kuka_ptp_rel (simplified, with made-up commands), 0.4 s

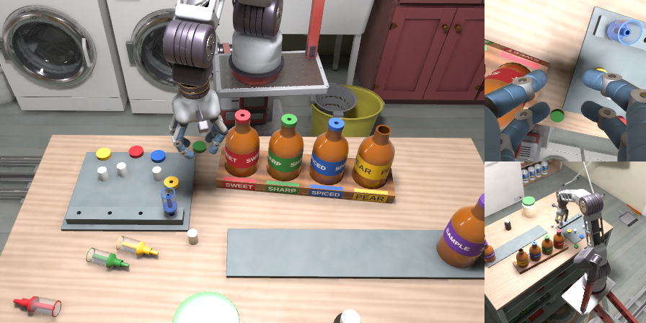R joints 20 20 103 0 57 58, 775 -177 179, 0 0 -100, 21 -98 0, 33, tips 19 -25 147, 18 24 147, -18 24 147, -18 -25 147. Torso joints 399. Base. Camera 1468 -141 862, -68 6 -73, 8 100 1

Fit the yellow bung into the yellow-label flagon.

PTP_REL {A1 5.92, A2 5.71, A3 3.03, A4 0.21, A5 -8.90, A6 -22.79}
GRIP(33.2)
